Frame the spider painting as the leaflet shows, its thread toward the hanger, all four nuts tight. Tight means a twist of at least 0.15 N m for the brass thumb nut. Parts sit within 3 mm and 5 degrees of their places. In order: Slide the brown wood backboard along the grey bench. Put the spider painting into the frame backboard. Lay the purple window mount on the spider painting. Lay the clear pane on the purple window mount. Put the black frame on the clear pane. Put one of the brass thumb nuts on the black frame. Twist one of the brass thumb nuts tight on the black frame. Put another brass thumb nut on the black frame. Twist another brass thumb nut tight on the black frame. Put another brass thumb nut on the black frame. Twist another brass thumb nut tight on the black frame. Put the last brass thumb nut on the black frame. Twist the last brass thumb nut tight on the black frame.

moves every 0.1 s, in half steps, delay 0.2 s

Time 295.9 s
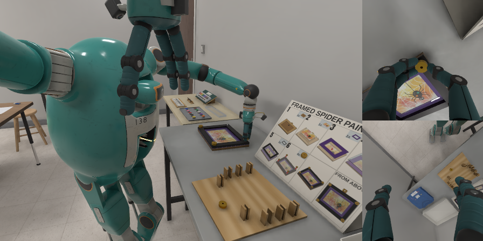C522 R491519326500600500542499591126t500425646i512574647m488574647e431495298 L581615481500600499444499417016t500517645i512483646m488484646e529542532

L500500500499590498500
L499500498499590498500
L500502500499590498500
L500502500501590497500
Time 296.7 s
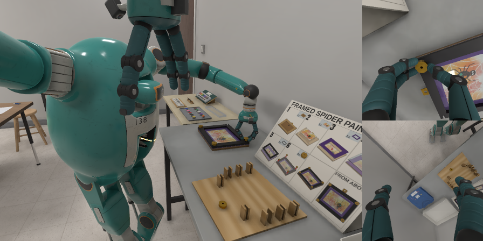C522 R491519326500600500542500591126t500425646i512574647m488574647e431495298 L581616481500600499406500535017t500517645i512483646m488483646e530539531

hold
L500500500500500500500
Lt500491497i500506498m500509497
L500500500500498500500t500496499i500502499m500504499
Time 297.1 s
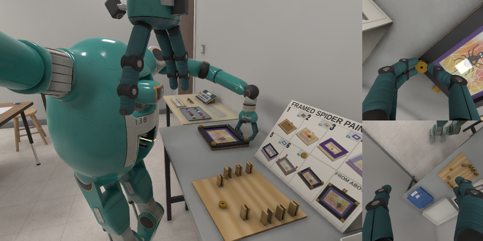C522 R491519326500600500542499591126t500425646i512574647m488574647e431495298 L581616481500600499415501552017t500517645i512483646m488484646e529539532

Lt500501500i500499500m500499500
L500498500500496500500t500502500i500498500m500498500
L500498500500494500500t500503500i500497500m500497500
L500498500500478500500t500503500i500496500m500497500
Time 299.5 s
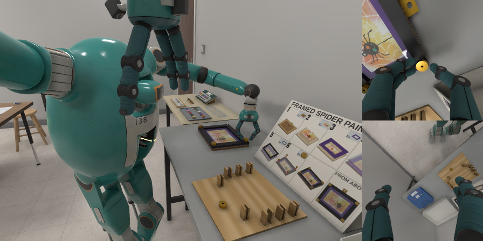C522 R491519326500600500542499591126t500425646i512574647m488574647e431496298 L582615481501600499600499492028t500523646i512478646m488478646e527547532

L500500500500386504500
L499500503500386504500
L498500504499384503500
L498502501499386503500
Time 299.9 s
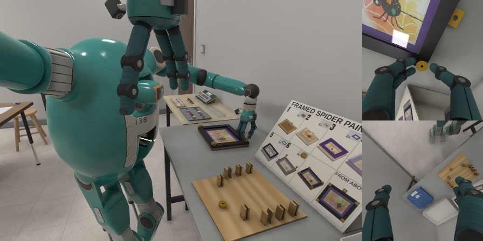C522 R491519326500600500542499591126t500425646i512574647m488574647e431495298 L582615482500600499572501569028t500523646i512478646m488478646e526549531

L500504500499386503500
L498506501499386503500
L497506499499388503500
L499502498501424502500
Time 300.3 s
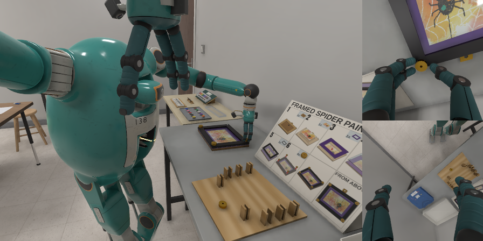C522 R491519326500600500542499591126t500425646i512574647m488574647e431495298 L582615482500600499495501600028t500523646i512478646m488478646e525553531

L498500501501468502500
L500500500
hold
hold
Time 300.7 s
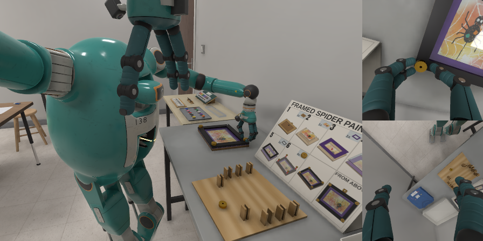C522 R491519326500600500542499591126t500425646i512574647m488574647e431495298 L581616482500600499452501588028t500523646i512478646m488478646e524555530

hold
L500502500
L500508500
L500512500
L500510500
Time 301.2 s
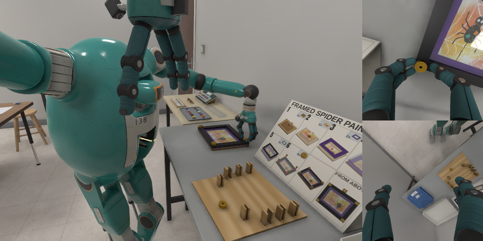C522 R491519326500600500542499591126t500425646i512574647m488574647e431495298 L581617482500600499452501588028t500523646i512478646m488478646e524555530

L500508500
hold
Lt500501500
hold
hold
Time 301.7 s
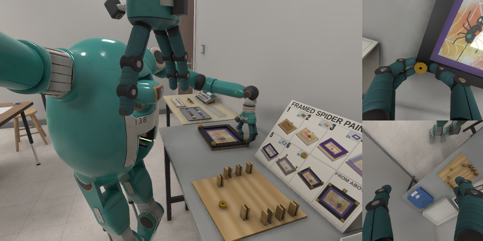C522 R491519326500600501542499591126t500425646i512574647m488574647e431496298 L581617482500600500452500588028t500523645i512478646m488478646e524555530

L500500500
L500494500t500496499i500503499m500503499
L500494500t500493498i500506498m500506498
Lt500490497i500508498m500508498
hold
Lt500494499i500506499m500506499
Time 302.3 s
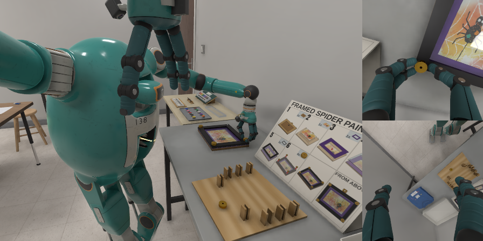C522 R491519326500600500542499591126t500425646i512574647m488574647e431495298 L581616482500600499452501588019t500518643i512482645m488481645e524555530

Li500506499m500507499
L498498501500504500500t500496499m500506499
L500500500500528500500t500497499i500504499m500504499
L500500500500554500500m500505498
L501500502501580497500
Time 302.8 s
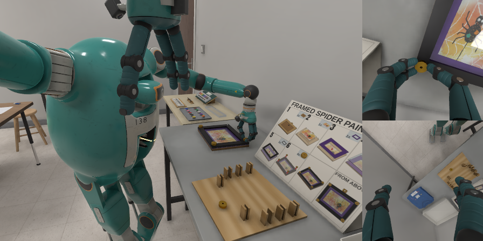C522 R491519326500600500542499591126t500425646i512574647m488574647e431495298 L581616482500600499460501592018t500517644i512482646m488482646e524554530

L501500502501598497500t500495499i500505499
L500500500500606500500i500506499m500505499
L502500499500608500500t500494498i500507498m500506498
L502500499501608497500t500492497m500507498
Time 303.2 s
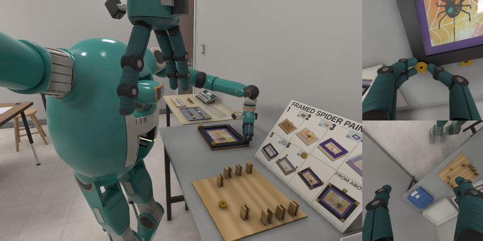C522 R491519326500600500542499591126t500425646i512574647m488574647e431495298 L582616482500600499526501596018t500517644i512483646m488482646e526551531

L502500499501608497500
L500500500499608498500i500507498m500508498
L502500499499608498500
L501500497501608497500
